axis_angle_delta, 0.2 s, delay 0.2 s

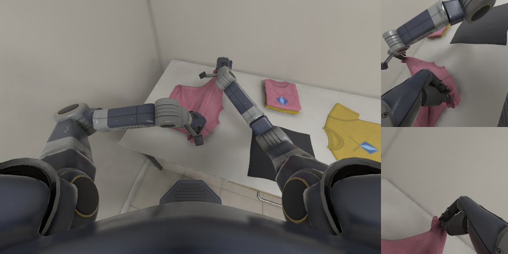R 745 -161 937, 57 -7 -82, 81 -10 57, 0, tips 13 40 125, 21 50 126, 5 50 125, -13 47 122, -28 49 110. L 351 -21 918, -6 6 -100, -65 75 9, 0, tips 16 -41 126, 22 -52 126, 5 -48 126, -12 -47 122, -28 -49 110. Base. Head 0 60. Camera 101 0 1410, 50 0 -87, 0 -100 0

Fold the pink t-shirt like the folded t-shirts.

right position: 0.0 0.2 -1.3; rotation: -0.29 -0.36 -0.89 0.1; gripper: 0.0; thumb: 0.7 3.6 -1.9; index: -0.3 -2.0 -1.1; middle: 0.0 -1.0 -0.5; ring: 0.0 0.0 0.0; little: 0.0 0.0 0.0
left position: -0.1 0.2 -1.1; thumb: 0.4 -3.9 -2.0; index: -0.4 2.5 -1.1; middle: 0.1 1.0 -0.6; ring: 0.0 0.0 0.0; little: 0.0 0.0 0.0
base: 0.0 0.0 0.0
head: 0.1 -0.1
